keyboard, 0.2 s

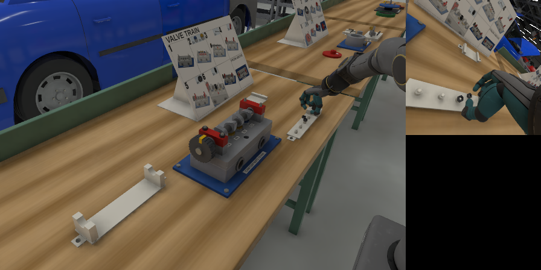R 374 490 888, 0 100 0, -41 0 91, 12, tips 14 22 90, 14 57 92, 6 37 62. Base. Camera 1388, 2 56 83, 100 -3 0

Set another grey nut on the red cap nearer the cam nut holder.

> a1 f4 s1
